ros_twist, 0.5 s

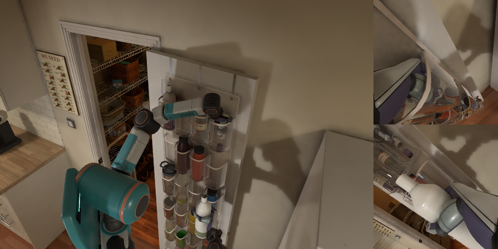R 401 123 1402, -50 87 1, 87 50 0, 43, tips 15 15 121, 21 82 123, 3 65 123, -12 72 120, -28 97 101. L 555 271 1705, -3 -3 -100, -80 -60 4, 4, tips 15 -35 121, 15 -76 123, 7 -33 70, -7 -29 64, -17 -31 56. Camera 88 -592 2395, 26 79 -55, 95 -30 2

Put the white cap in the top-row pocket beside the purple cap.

right_twist: {linear: {x: 0.000, y: 0.000, z: 0.000}, angular: {x: 0.00, y: 0.00, z: 0.00}}
right_gripper: {position: 0.028}
right_thumb: {thumb_x: 0.000, thumb_y: 0.000, thumb_z: 0.000}
right_index: {index_x: 0.000, index_y: 0.000, index_z: 0.000}
right_middle: {middle_x: 0.000, middle_y: 0.000, middle_z: 0.000}
right_ring: {ring_x: 0.000, ring_y: 0.000, ring_z: 0.000}
right_little: {little_x: 0.000, little_y: 0.000, little_z: 0.000}
left_twist: {linear: {x: -0.005, y: -0.005, z: -0.030}, angular: {x: -0.08, y: 0.11, z: 0.00}}
left_gripper: {position: 0.000}
left_thumb: {thumb_x: 0.000, thumb_y: 0.000, thumb_z: 0.000}
left_index: {index_x: 0.000, index_y: 0.000, index_z: 0.000}
left_middle: {middle_x: 0.000, middle_y: 0.000, middle_z: 0.000}
left_ring: {ring_x: 0.000, ring_y: 0.000, ring_z: 0.000}
left_little: {little_x: 0.000, little_y: 0.000, little_z: 0.000}
